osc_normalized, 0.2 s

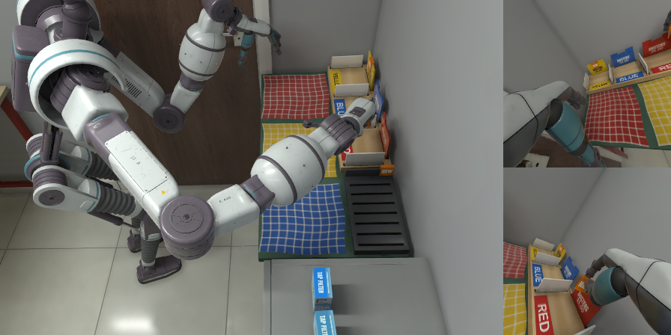R 802 -458 168, 39 19 -90, 81 39 44, 0, tips 28 74 141, 32 99 157, 7 50 80. L 654 -28 202, 0 0 -100, -100 0 0, 119, tips 21 14 152, 30 -130 154, 6 -130 154. Base. Camera 192 -1179 1125, 20 59 -78, 91 -41 -8

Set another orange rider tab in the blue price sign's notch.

[0.030, 0.111, 0.027, 0.002, 0.009, -0.147, 1.00, 0.000, 0.000, 0.000, 0.000, 0.000, 0.000, 0.000, 0.000, 0.000, 0.000, 0.000, 0.000, 0.000, 0.000, 0.000, -1.00, 0.000, 0.000, 0.000, 0.000, 0.000, 0.000, 0.000, 0.000, 0.000, 0.000, 0.000, 0.000]
